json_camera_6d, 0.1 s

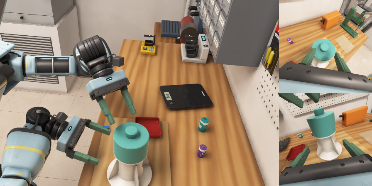R -120 164 771, 93 36 4, -20 59 -78, 110. L -50 63 705, 43 90 -6, -79 34 -51, 62. Base. Camera 729, 5 -79 -61
{"right": {"position": [-0.120, 0.164, 0.771], "rotation": [0.308, -0.719, -0.623, -0.196, 0.593, -0.781], "gripper": 0.110}, "left": {"position": [-0.050, 0.063, 0.705], "rotation": [0.438, -0.266, -0.858, -0.791, 0.338, -0.509], "gripper": 0.062}, "base": [0.000, 0.000, 0.000]}

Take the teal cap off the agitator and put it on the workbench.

{"right": {"position": [-0.106, 0.168, 0.771], "rotation": [0.309, -0.718, -0.624, -0.195, 0.594, -0.781], "gripper": 0.110}, "left": {"position": [-0.045, 0.070, 0.705], "rotation": [0.438, -0.267, -0.858, -0.791, 0.338, -0.509], "gripper": 0.062}, "base": [0.000, 0.000, 0.000]}
